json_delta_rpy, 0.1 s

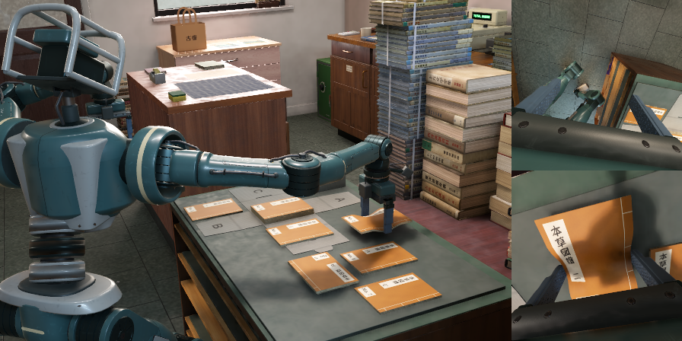R 408 -648 37, 0 0 -100, -74 -67 0, 103. L 370 154 225, 0 0 -100, 67 -74 0, 110. Base. Camera -1055 -912 726, 87 36 -34, 37 -93 -5

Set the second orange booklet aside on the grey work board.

{"right": {"position": {"x": -0.4, "y": -0.2, "z": -3.5}, "grip": 0.93}}
